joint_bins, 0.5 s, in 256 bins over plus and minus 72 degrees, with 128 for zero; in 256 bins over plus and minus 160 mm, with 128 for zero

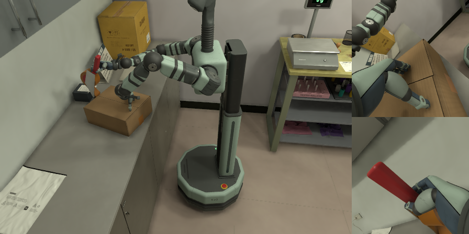R joints 67 36 110 87 -10 20 -32, 701 -66 1121, 49 87 -1, 86 -48 19, 14, tips 1 26 102, 13 51 104, 0 54 105, -13 58 102. L joints 124 3 6 87 -40 -32 -69, 502 46 934, 0 -4 -100, 7 100 -4, 81, tips 13 11 102, 18 -89 104, 3 -90 105, -11 -90 102. Torso joints 730. Base. Camera 247 1331 1895, 0 -77 -64, -100 4 -4

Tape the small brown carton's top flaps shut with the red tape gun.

123 129 117 138 101 126 99 2 128 128 128 128 128 128 128 128 128 128 128 128 128 128 128 128 128 128 128 231 128 128 128 128 128 128 128 128 128 128 128 128 128 128 128 128
